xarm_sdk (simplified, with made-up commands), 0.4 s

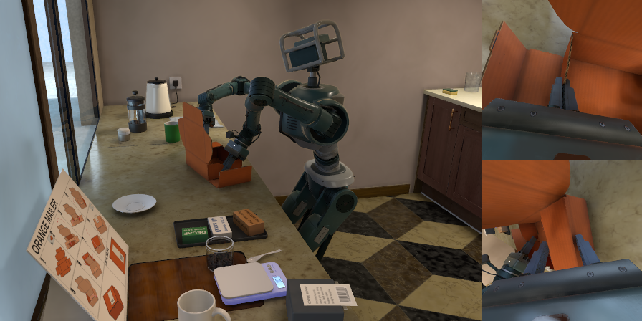R 473 -124 102, 16 64 -75, 23 -76 -61, 52. L 421 90 36, 60 18 -78, 28 -96 0, 2. Base. Camera 703 1747 692, -20 -92 -34, -98 21 0
right.set_servo_cartesian([473.2, -123.9, 101.8, -141.0, -15.4, 4.5])
right.set_gripper_position(405)
left.set_servo_cartesian([421.0, 89.9, 35.7, 180.0, -38.8, 16.4])
left.set_gripper_position(17)
base.move(0.0, 0.0, 0.0)

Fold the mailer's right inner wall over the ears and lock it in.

right.set_servo_cartesian([479.2, -117.0, 81.0, -149.9, -19.6, 5.6])
right.set_gripper_position(410)
left.set_servo_cartesian([422.7, 87.7, 26.3, 180.8, -36.5, 15.8])
left.set_gripper_position(0)
base.move(0.0, 0.1, 0.0)
